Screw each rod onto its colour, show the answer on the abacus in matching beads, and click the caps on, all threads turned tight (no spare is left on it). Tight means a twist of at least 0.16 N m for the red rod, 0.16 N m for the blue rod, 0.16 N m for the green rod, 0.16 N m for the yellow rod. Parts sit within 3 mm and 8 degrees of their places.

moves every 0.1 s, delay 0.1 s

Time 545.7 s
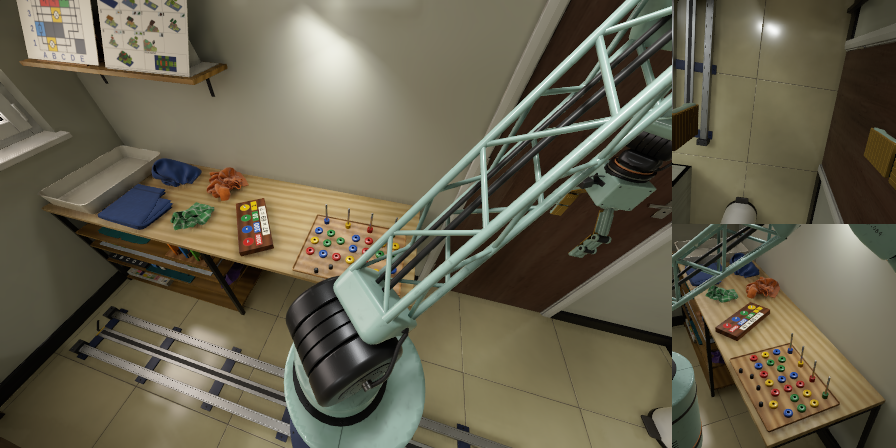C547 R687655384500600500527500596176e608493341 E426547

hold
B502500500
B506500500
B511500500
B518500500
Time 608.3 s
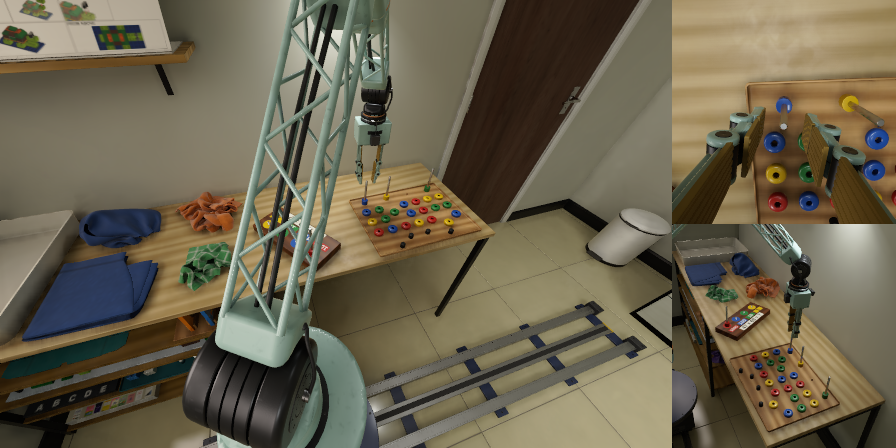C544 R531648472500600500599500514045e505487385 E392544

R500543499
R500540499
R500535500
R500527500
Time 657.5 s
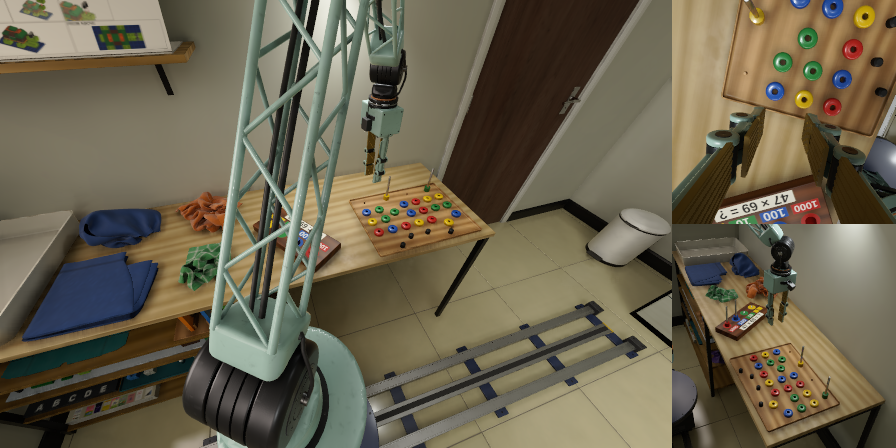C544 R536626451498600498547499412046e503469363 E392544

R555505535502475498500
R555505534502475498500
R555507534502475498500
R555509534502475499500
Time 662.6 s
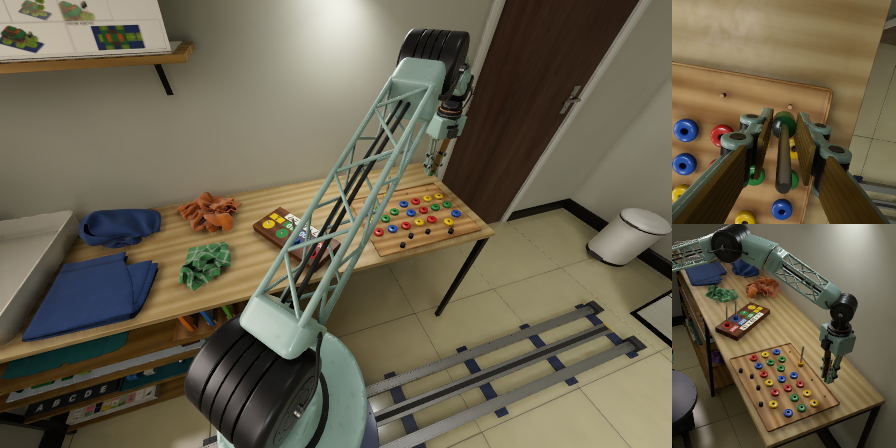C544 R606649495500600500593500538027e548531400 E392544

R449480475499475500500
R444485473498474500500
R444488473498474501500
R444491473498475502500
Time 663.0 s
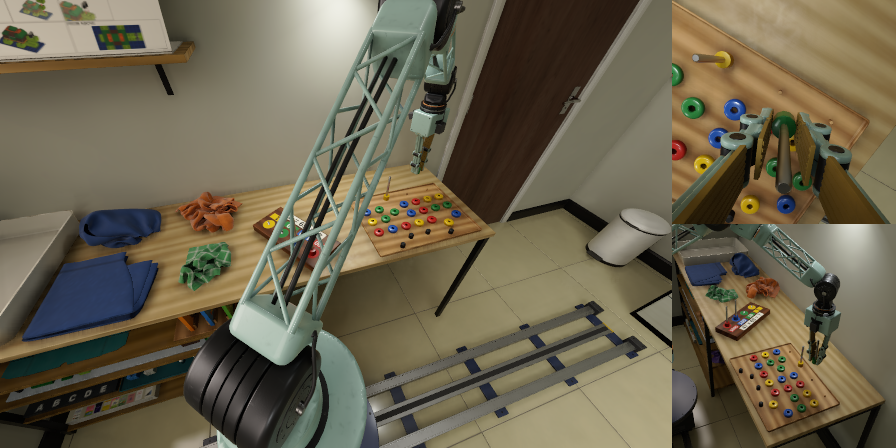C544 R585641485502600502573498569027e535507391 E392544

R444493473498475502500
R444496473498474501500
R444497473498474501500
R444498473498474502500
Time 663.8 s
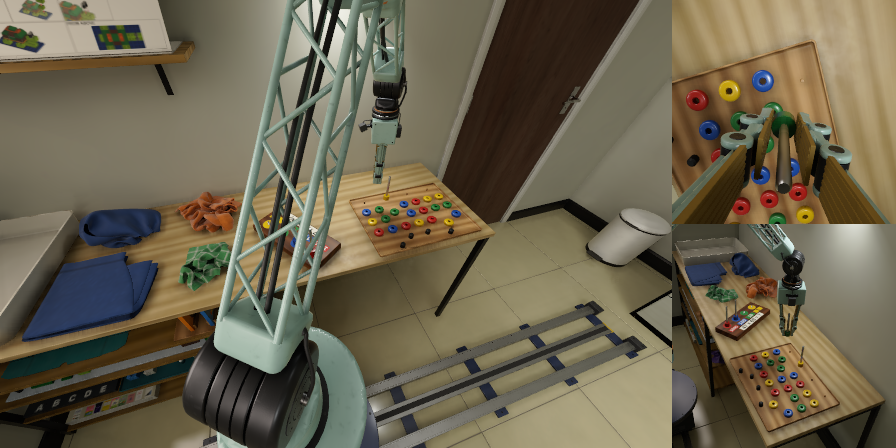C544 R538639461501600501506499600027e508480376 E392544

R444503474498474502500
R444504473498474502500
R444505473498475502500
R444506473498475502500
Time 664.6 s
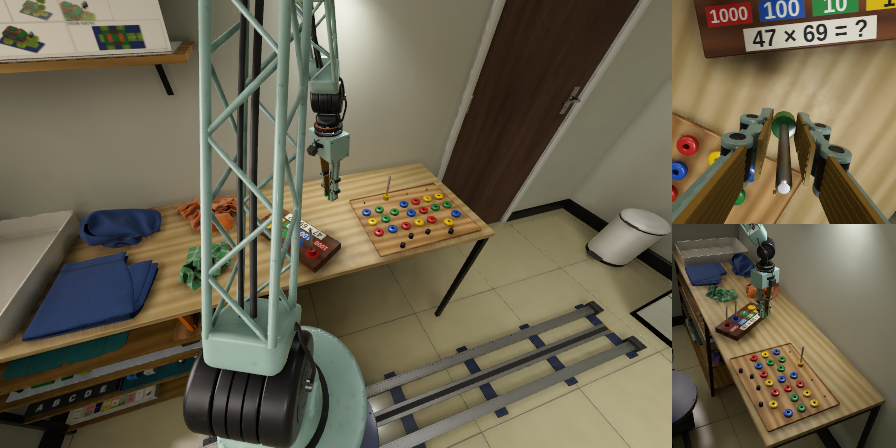C544 R491643438502600501435500576027e483467364 E392544

R444512474498474502500
R445514475499474502500
R446516475499474502500
R449519476499476502500
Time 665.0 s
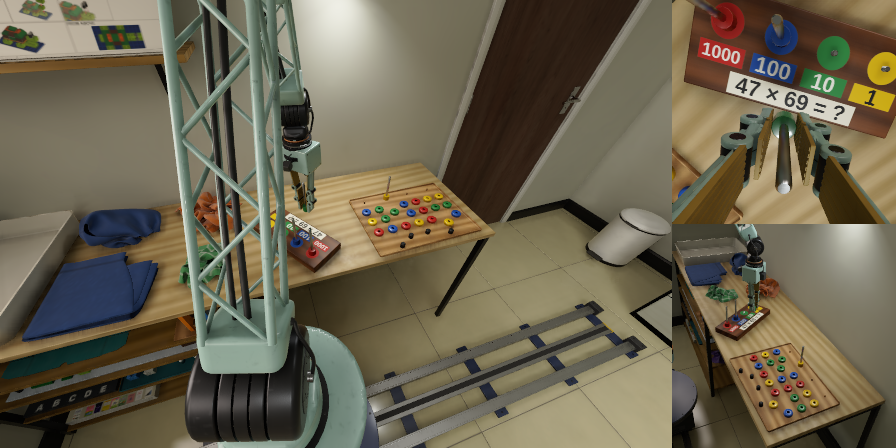C544 R468648427502600501412501547027e470465362 E392544

R453521478498477502500
R462522482498480503500
R472521488499485503500
R484517493499490502500
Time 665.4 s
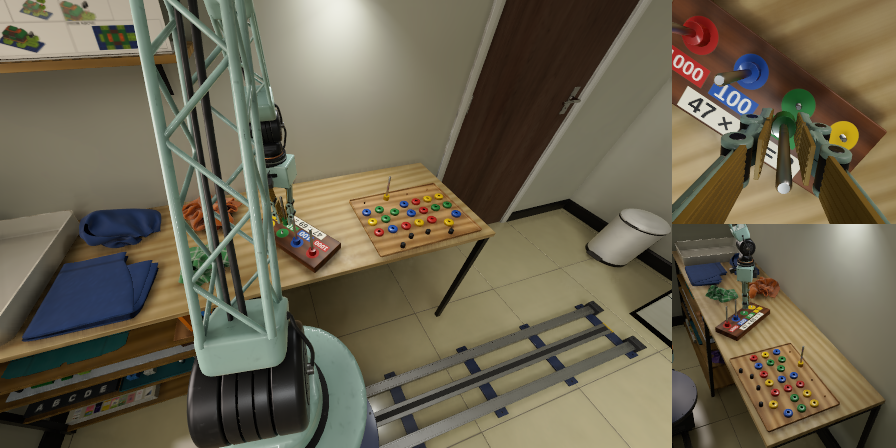C544 R450656418502600500401502517027e458466364 E392544

R491512497499494502500
R496506500500497501500
hold
hold
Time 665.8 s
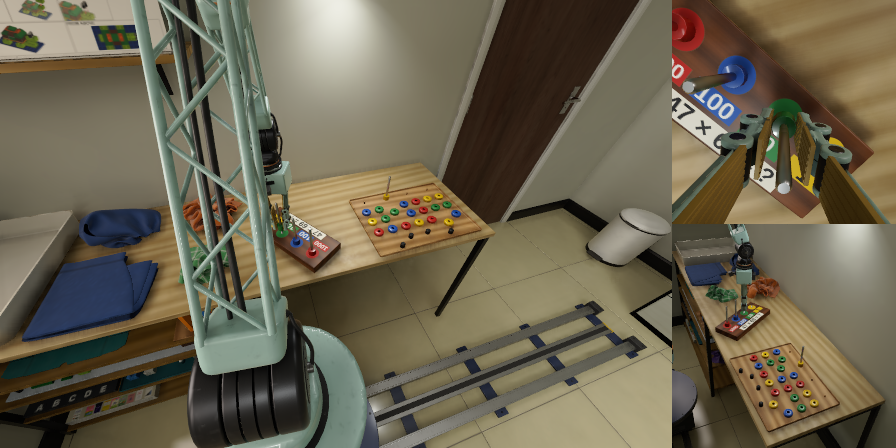C544 R446661417500600500400500509027e455469367 E392544

hold
R500504500
R500507499
R500509499
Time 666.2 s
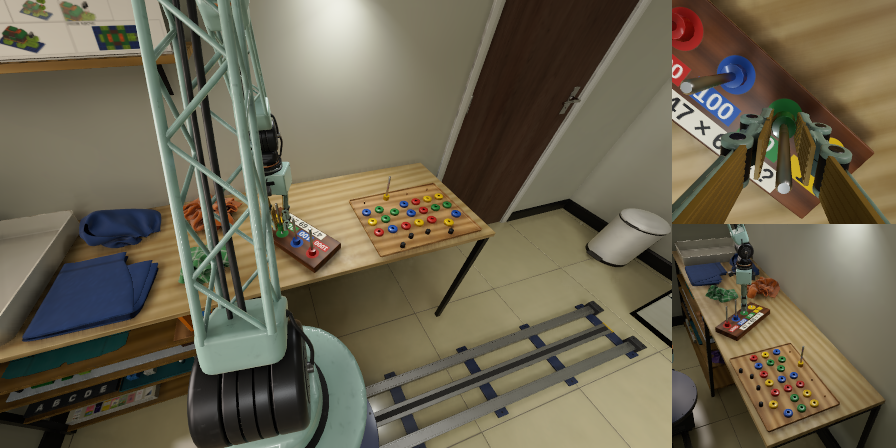C544 R446662417500600500400500509027e455470368 E392544

R500507500
R500504501
R500501500
hold
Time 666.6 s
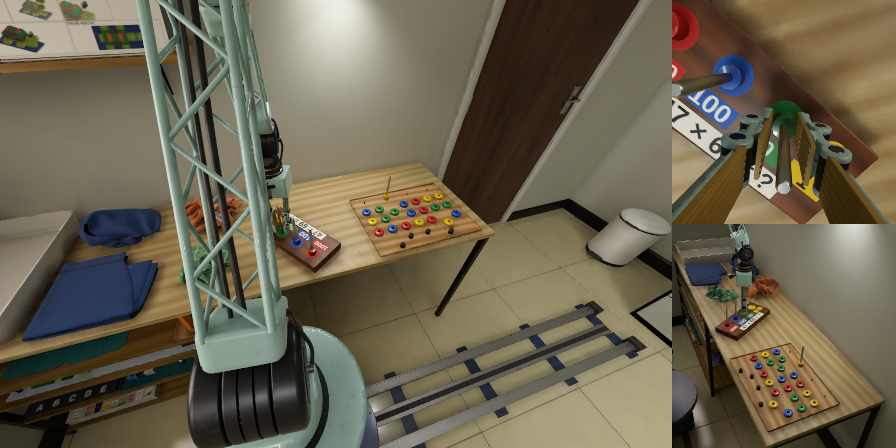C544 R446664417500600500400500509027e454471370 E392544

hold
R500502500
R500504500
R500505500
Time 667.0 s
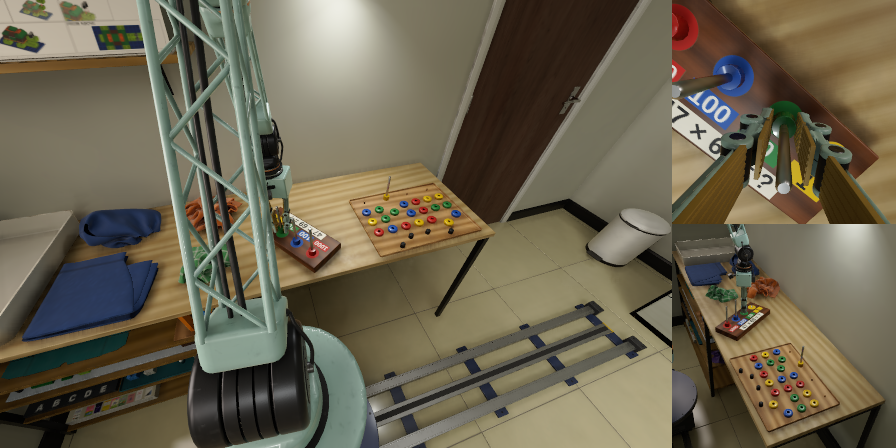C544 R446665417500600500400500509027e454472371 E392544

R500503500500503500500
R500502500500517500500
R500502500500533500500
R500502500500541500500
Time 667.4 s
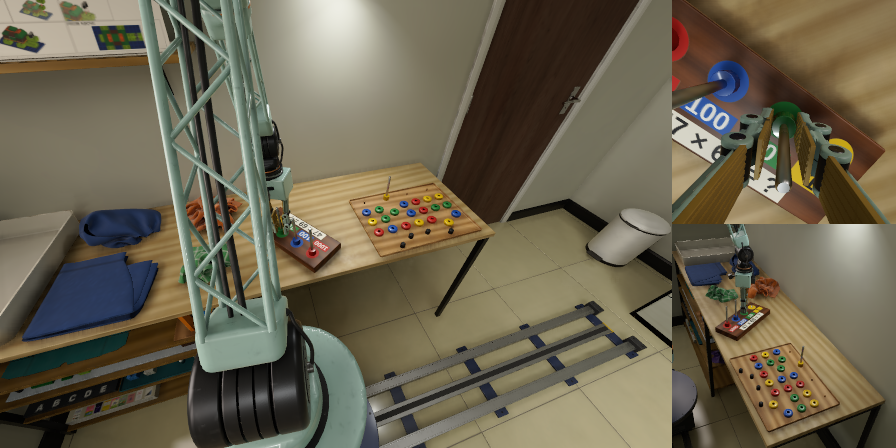C544 R446666417500600500403500525027e454472372 E392544

R500502500500543500500
R500502500500543500500
R500502500500543500500
R500502500500543500500
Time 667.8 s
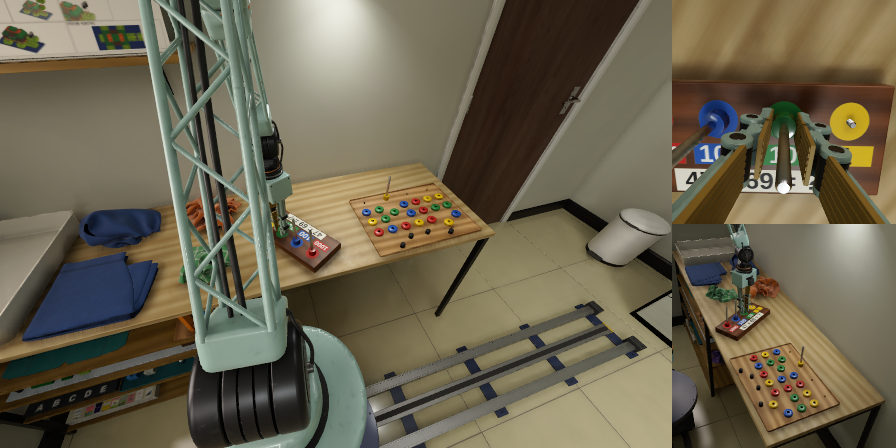C544 R446666417500600500436500577027e454472372 E392544

R500502500500543500500
R500502500500543500500
R500502500500543500500
R500502500500543500500
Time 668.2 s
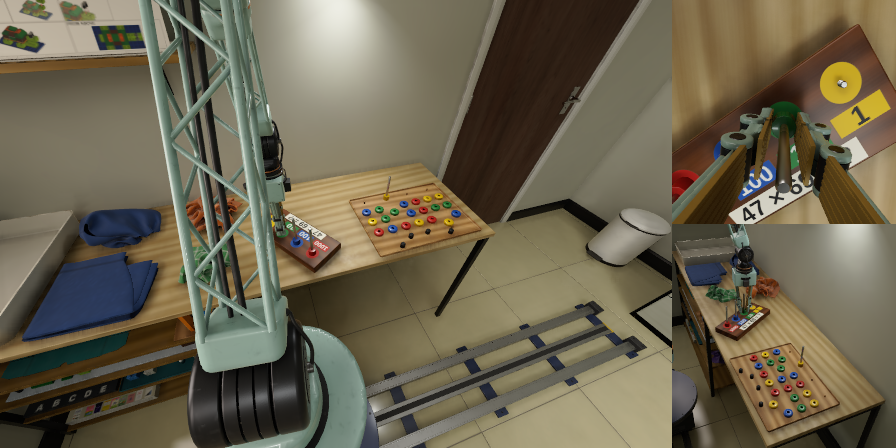C544 R446666417500600500493500600027e454472372 E392544

R500502500500543500500
R500502500500543500500
R500502500500543500500
R500502500500544500500
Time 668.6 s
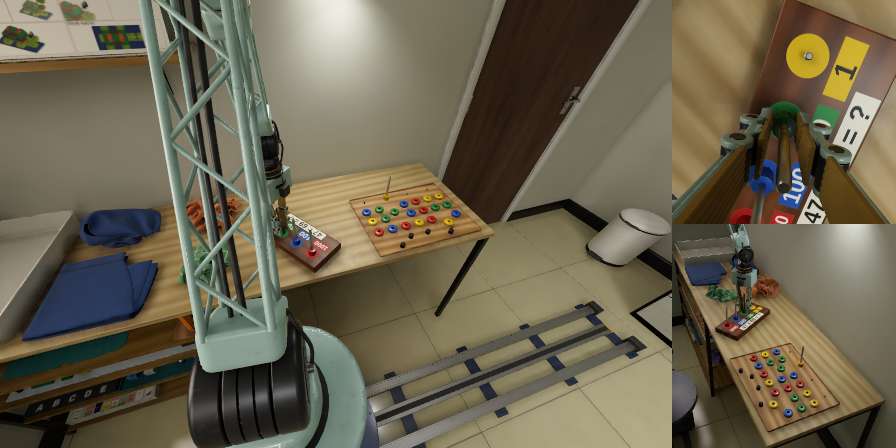C544 R446666417500600500553500585027e454472372 E392544

R500502500500543500500
R500502500500543500500
R500502500500543500500
R500502500500543500500
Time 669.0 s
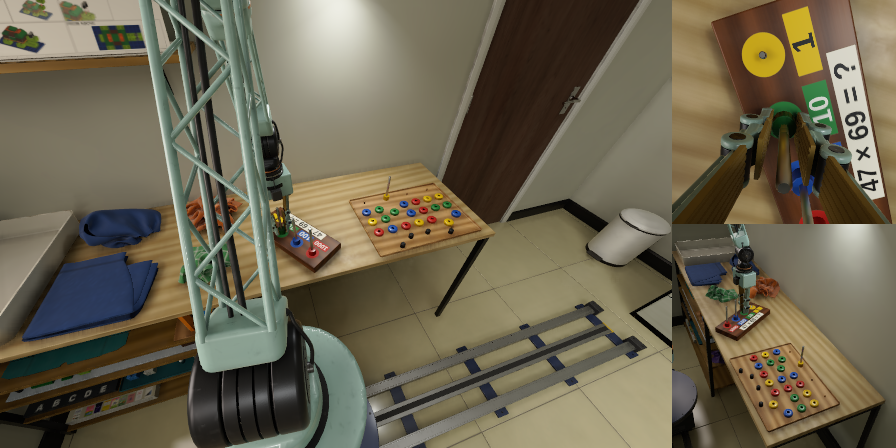C544 R446666417500600500593500538027e454472372 E392544

R500502500500543500500
R500502500500543500500
R500502500500543500500
R500502500500543500500
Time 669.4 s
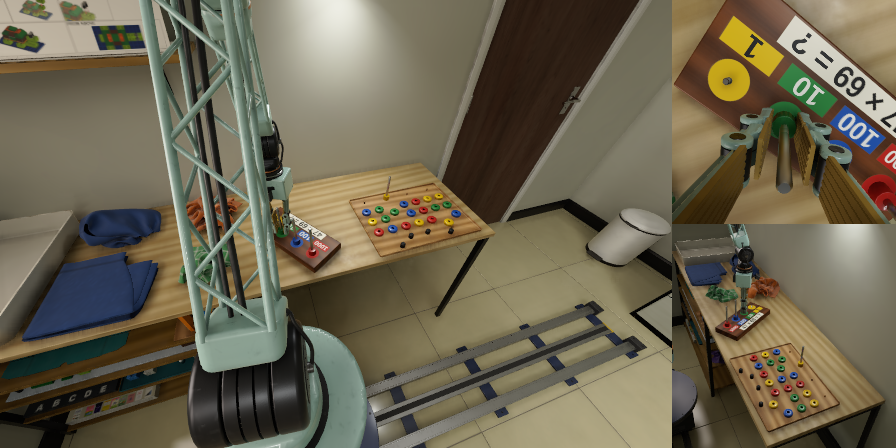C544 R446666417500600500597500476027e454473372 E392544

R500502500500543500500
R500502500500543500500
R500502500500543500500
R500502500500543500500
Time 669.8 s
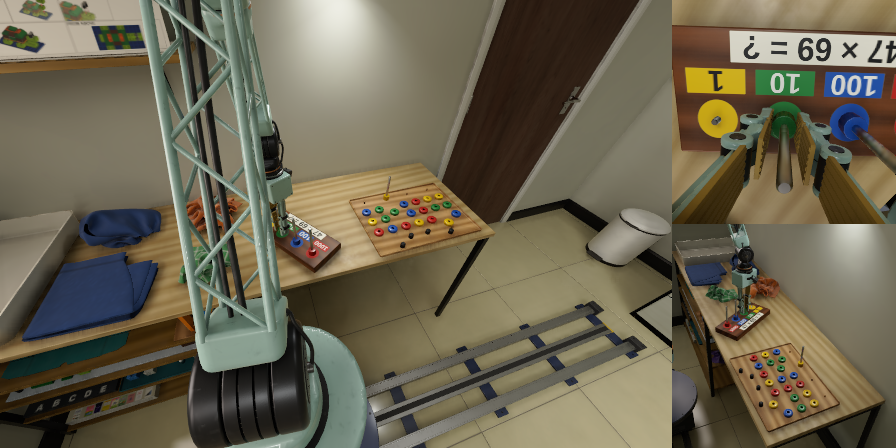C544 R446666417500600500565500424027e454473372 E392544

R500502500500543500500
R500502500500544500500
R500502500500544500500
R500502500500543500500
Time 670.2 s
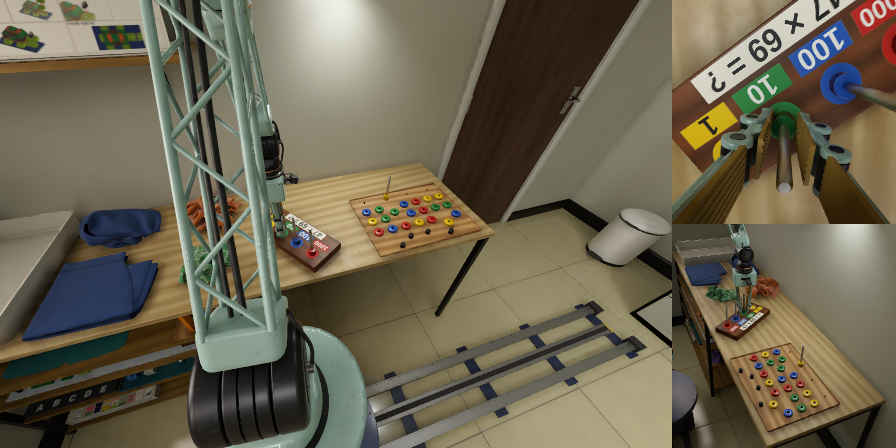C544 R446666417500600500508500400027e454473372 E392544

R500502500500543500500
R500502500500543500500
R500502500500543500500
R500502500500543500500
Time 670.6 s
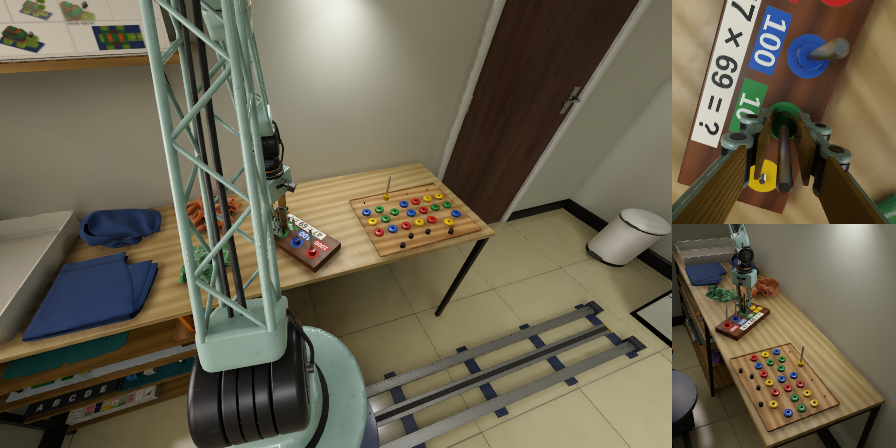C544 R446666417500600500448500415027e454473372 E392544

R500502500500543500500
R500502500500538500510
R500502500500523500508
hold
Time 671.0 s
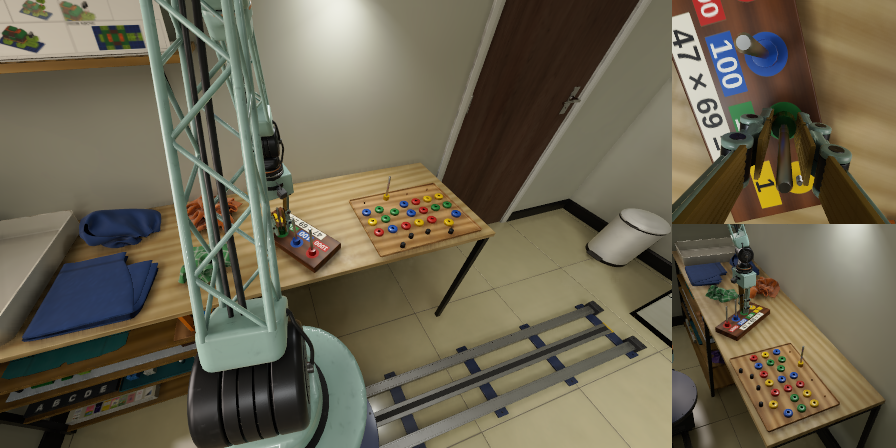C544 R446666417500600500410500456027e454473372 E392544

hold
hold
hold
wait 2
R500500500500483500500
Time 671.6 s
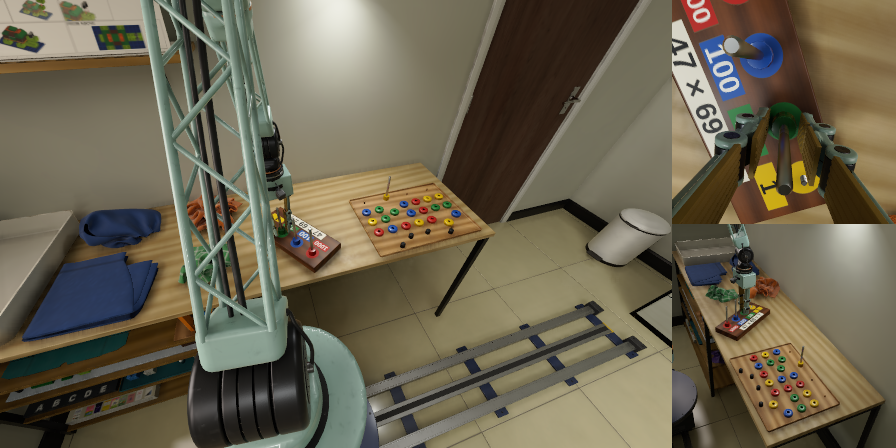C544 R446666417500600500409500458035e454473372 E392544

R500500500500465500500
R500500500500457500500
R500500500500458500500
R500500500500458500500
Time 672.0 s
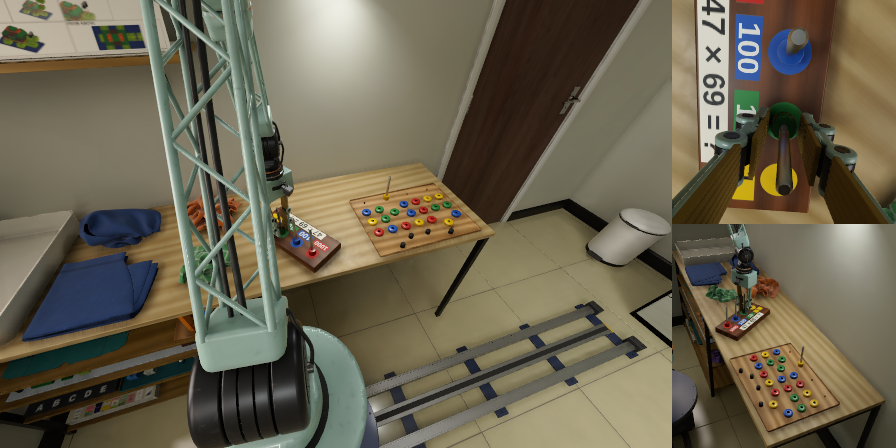C544 R446666417500600500439500421035e454473372 E392544

R500500500500458500500
R500500500500458500500
R500500500500458500500
R500500500500457500500
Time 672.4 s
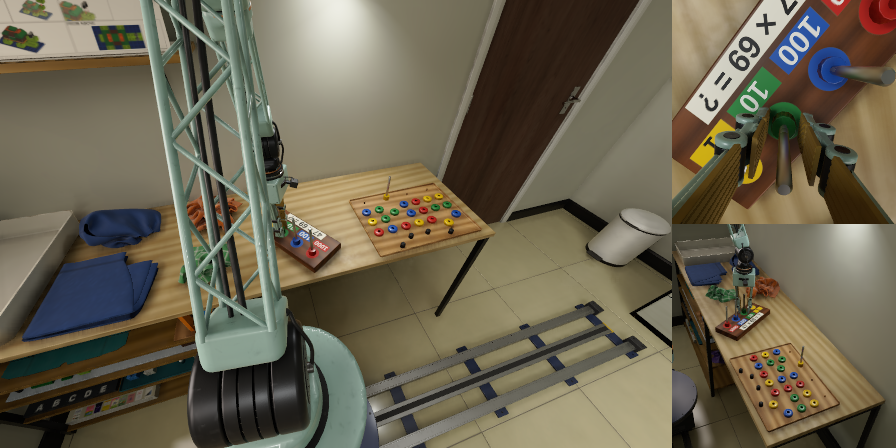C544 R446666417500600500496500400035e454473372 E392544

R500500500500457500500
R500500500500458500500
R500500500500458500500
R500499500500458500500
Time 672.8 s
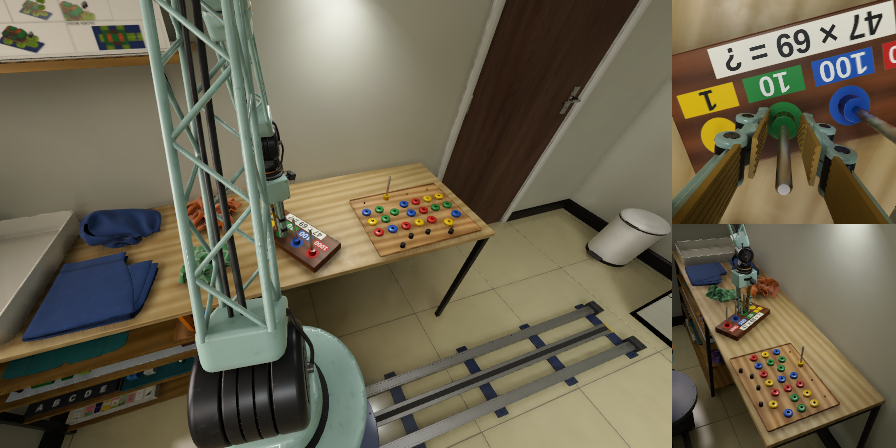C544 R446666417500600500556500417035e454473372 E392544

R500499500500458500500
R500500500500458500500
R500500501500458500500
R500500500500458500500
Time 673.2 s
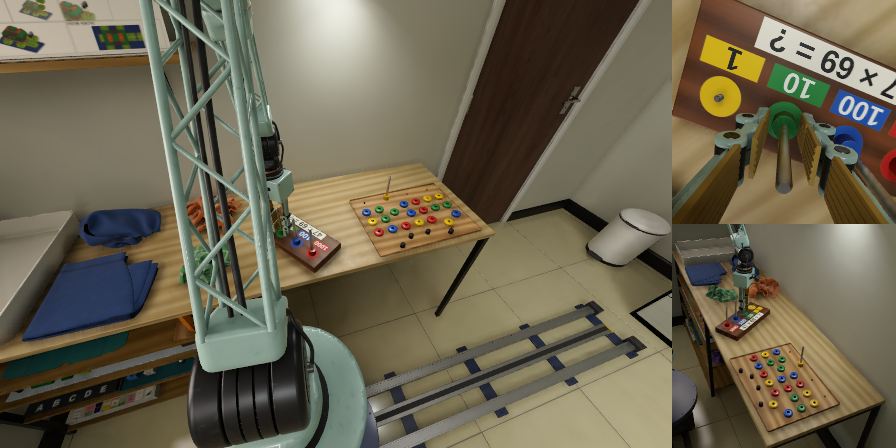C544 R446666417500600500594500465035e454473372 E392544

R500500500500458500500
R500500500500458500500
R500500500500458500500
R500500500500458500500
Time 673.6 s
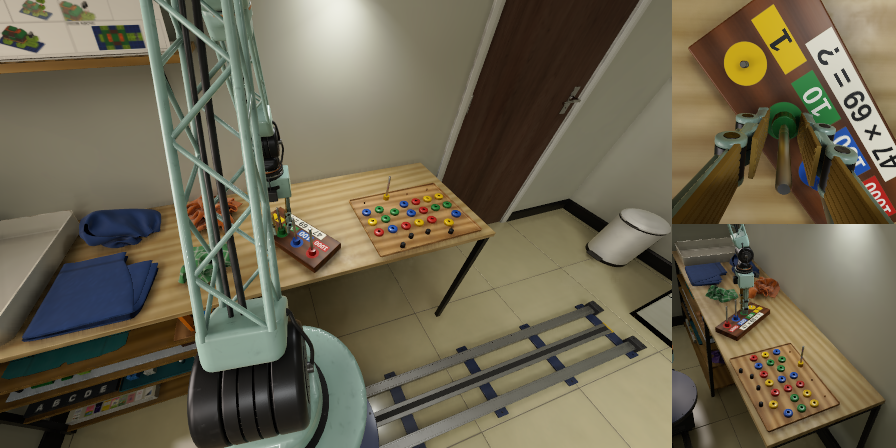C544 R446666417500600500597500526035e454473372 E392544

R500500500500458500500
R500500500500458500500
R501500500500458500500
R500500500500458500500
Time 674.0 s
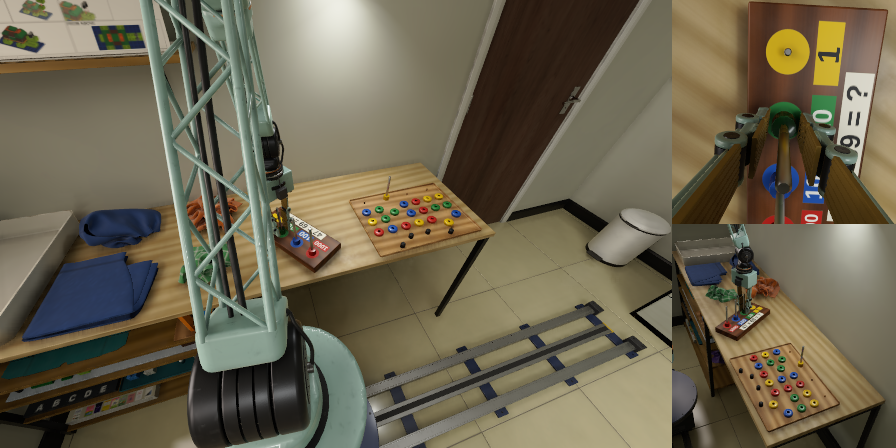C544 R446666417500600500563500577035e454473372 E392544

R500500500500458500500
R500500500500457500500
R500500500500457500500
R500500500500458500500
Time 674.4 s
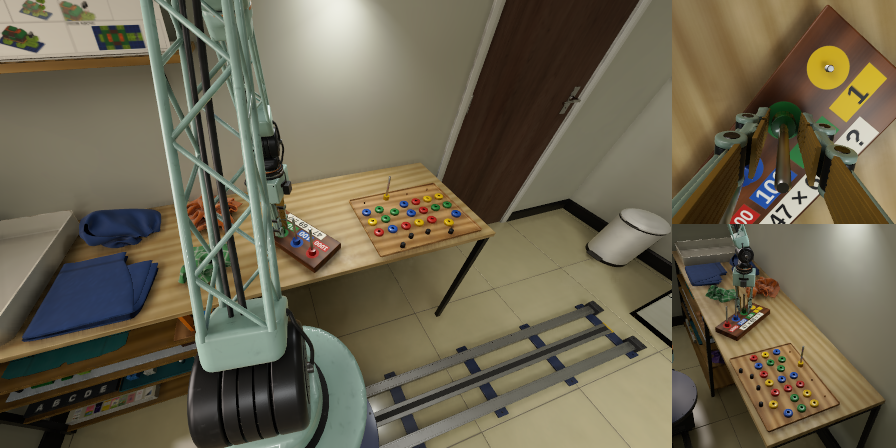C544 R446666417500600500506500600035e454473372 E392544

R500500500500458500500
R500500500500458500500
R500500500500458500500
R500499500500458500500
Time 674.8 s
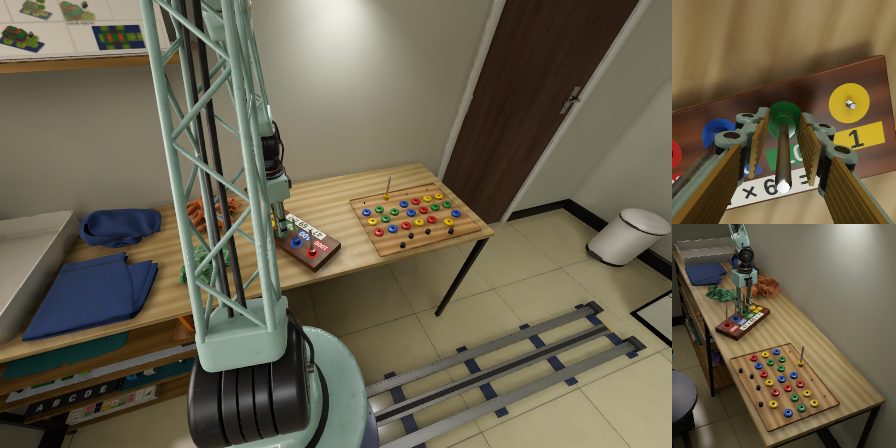C544 R446666417500600500446500584035e454473372 E392544

R500500500500458500500
R500500500500458500500
R500500500500463500500
R500499500500469500485
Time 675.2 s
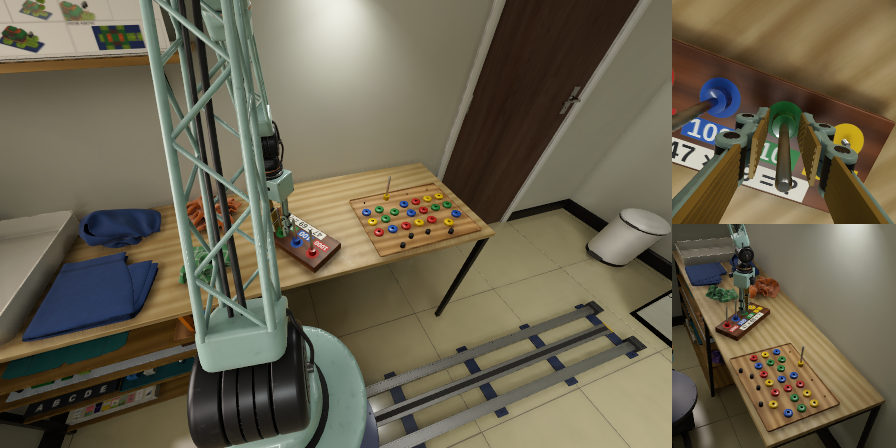C544 R446666417500600500408500538035e454473372 E392544

R500500500500477500500
R500500500500486500500
R500500500500493500500
hold
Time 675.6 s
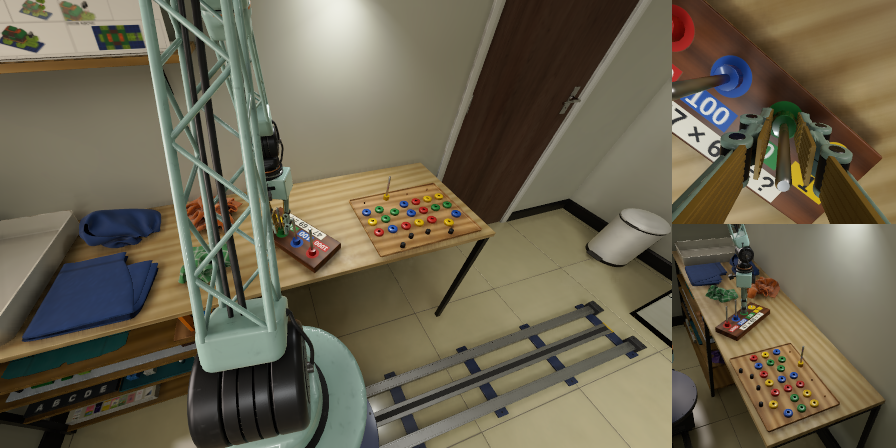C544 R446666417500600500400500510027e454473372 E392544

R500500500500500500492
hold
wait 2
R500500500500518500500
R500500500500535500500
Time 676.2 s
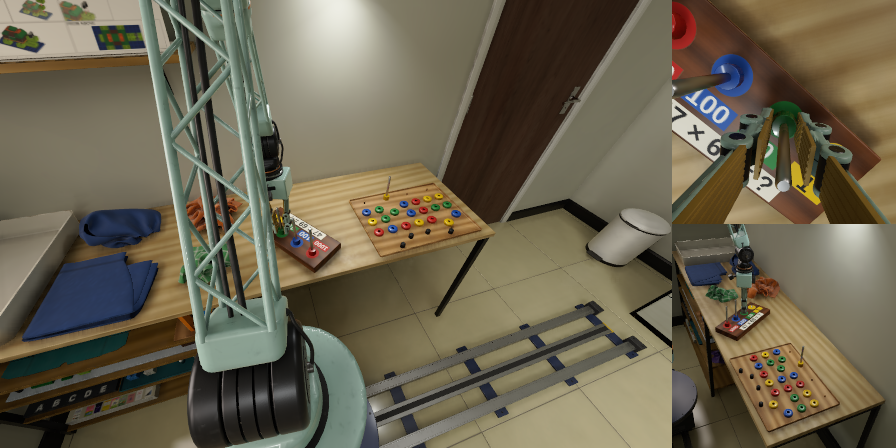C544 R446666417500600500401500511027e454473372 E392544

R500500500500542500500
R500500500500542500500
R500500500500543500500
R500500500500543500500
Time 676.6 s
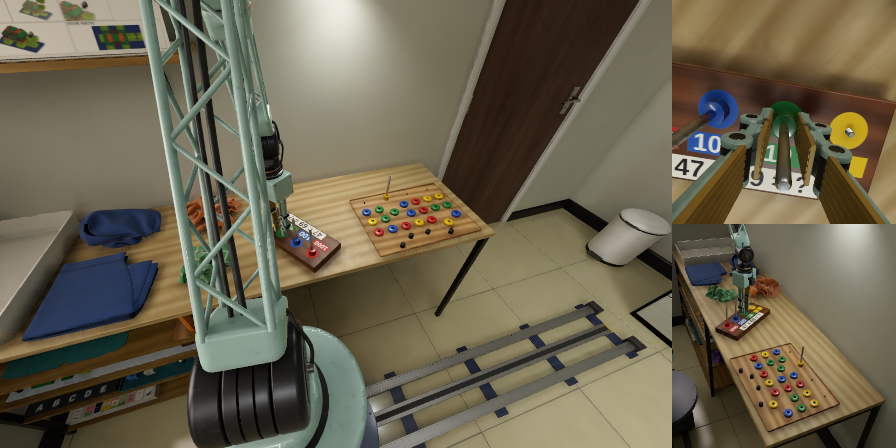C544 R446666417500600500425500566027e454473372 E392544

R500500500500542500500
R500500500500542500500
R500500500500542500500
R500500500500542500500
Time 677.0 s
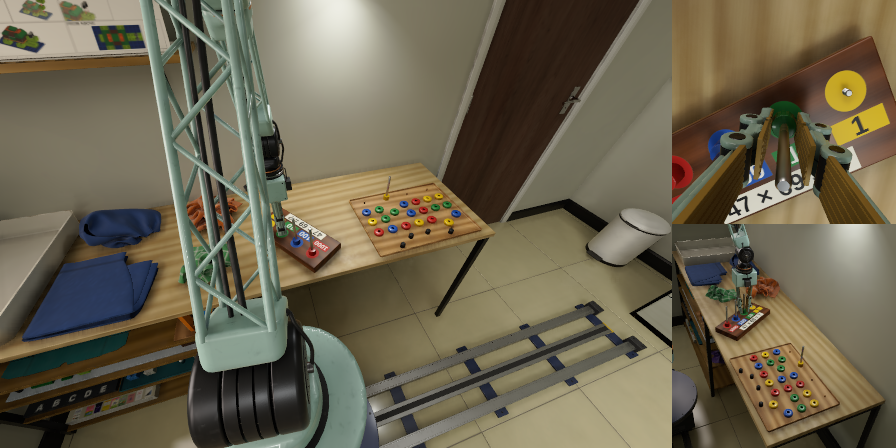C544 R446666417500600500478500598027e454473372 E392544

R500500500500543500500
R500500500500543500500
R500500500500542500500
R500500500500542500500
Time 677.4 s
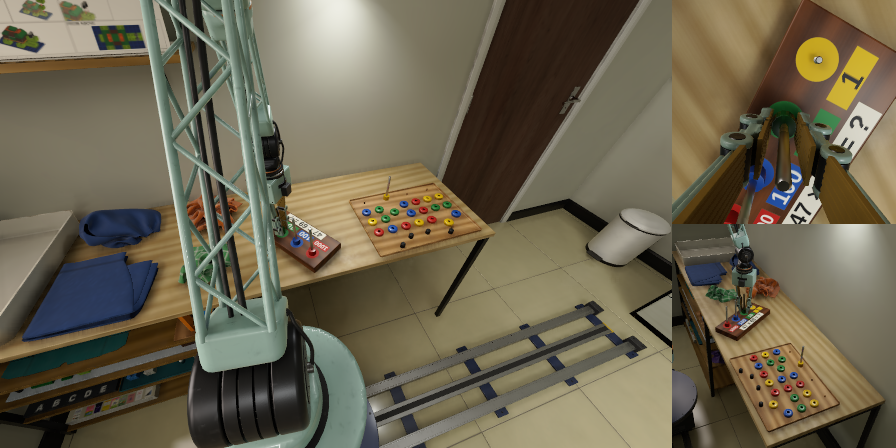C544 R446666417500600500540500592027e454473372 E392544

R500500500500543500500
R500500501500543500500
R500500501500542500500
R500500501500542499500
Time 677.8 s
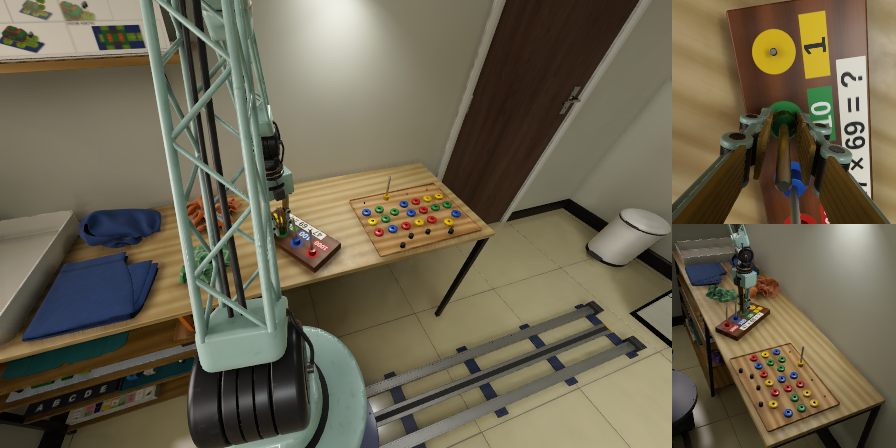C544 R446666417500600500586500551027e454473372 E392544

R500500501500543499500
R500500501500543500500
R500500501501542500500
R500500501501542500500
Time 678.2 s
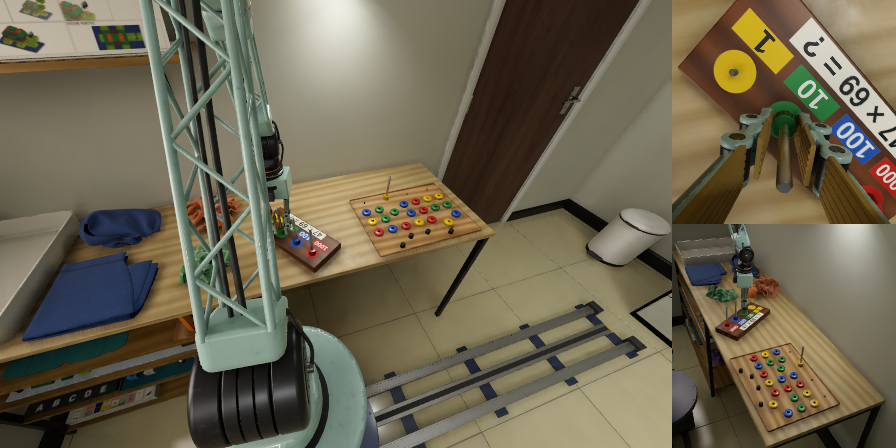C544 R446666417500600499600500491027e454473372 E392544

R500500501500542500500
R500500501500542500500
R501500501500543500500
R501500500501543499500
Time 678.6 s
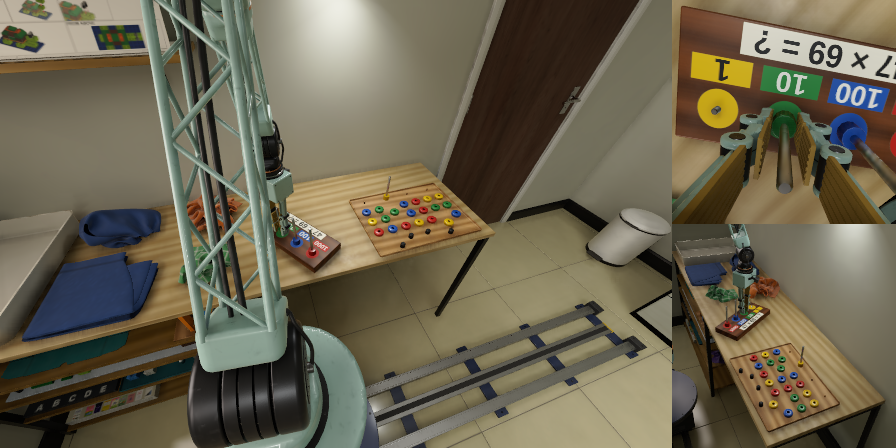C544 R446666417500600499576500435027e454473372 E392544

R501500500500542500500
R500500500500542500500
R501500500500543500500
R501500500500543499500
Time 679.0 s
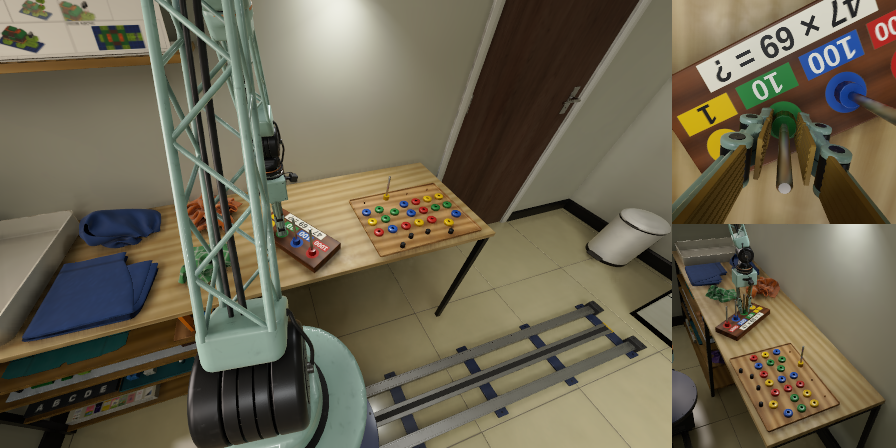C544 R446666417499600499523500403027e454473372 E392544

R501500500500542499500
R500500500500542500500
R500500500500543500500
R500500500500543500500
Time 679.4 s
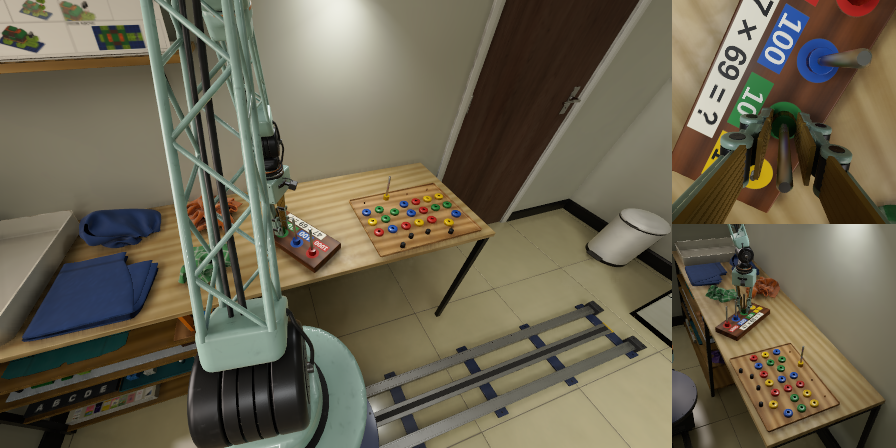C544 R446666417500600500461500408027e454473372 E392544

R500500500500542499500
R500500500500543500500
R500500500500538500510
R501500500500521500508
